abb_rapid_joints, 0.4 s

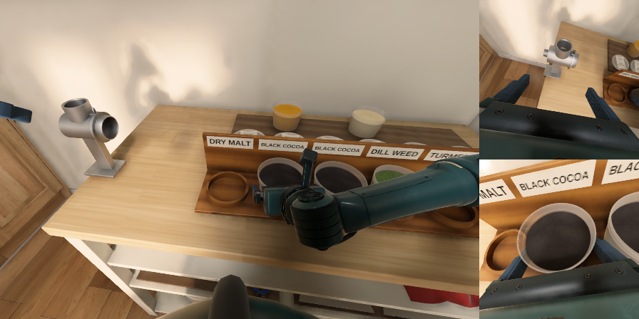R joints 83 39 -106 136 -161 90 102, 439 -113 868, 80 1 -61, 2 -100 0, 110. L joints 28 73 16 124 -99 96 23, 419 381 1090, 70 -10 -71, -14 -99 0, 110. Torso joints 313. Base. Head -2 41. Camera 114 -3 1249, 75 -3 -66, -4 -100 0
T_ROB_R: MoveAbsJ [82.8,39.2,-105.6,135.7,-160.6,90.3,102.2], vmax, fine, tool0;
T_ROB_R: g_MoveTo 110.0;
T_ROB_L: MoveAbsJ [27.9,72.8,16.3,124.3,-99.1,95.6,23.3], vmax, fine, tool0;
T_ROB_L: g_MoveTo 110.0;
Set_torso [312.8];
Set_base [0.0,0.0,0.0];
Set_head [-2.1,41.2];

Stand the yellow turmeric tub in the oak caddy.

T_ROB_R: MoveAbsJ [90.1,40.0,-95.0,141.6,-141.7,96.7,99.6], vmax, fine, tool0;
T_ROB_L: MoveAbsJ [27.7,72.7,16.4,124.4,-99.3,95.6,23.3], vmax, fine, tool0;
Set_torso [313.6];
Set_base [-0.1,0.1,0.0];
